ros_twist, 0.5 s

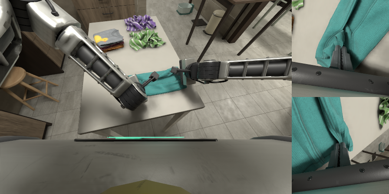R 469 -166 865, 64 22 -74, 72 16 67, 2. L 373 38 876, 68 1 -74, -66 -43 -62, 3. Base. Head 0 62. Camera 104 0 1268, 47 0 -88, 0 -100 0

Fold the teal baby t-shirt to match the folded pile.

right_twist: {linear: {x: -0.014, y: -0.002, z: 0.000}, angular: {x: 0.00, y: 0.00, z: 0.00}}
right_gripper: {position: 0.000}
left_twist: {linear: {x: -0.004, y: 0.000, z: -0.002}, angular: {x: 0.00, y: 0.00, z: 0.00}}
left_gripper: {position: 0.000}
cmd_vel: {linear: {x: 0.000, y: 0.000}, angular: {z: 0.000}}
head: {pan: 0.00, tilt: 0.00}
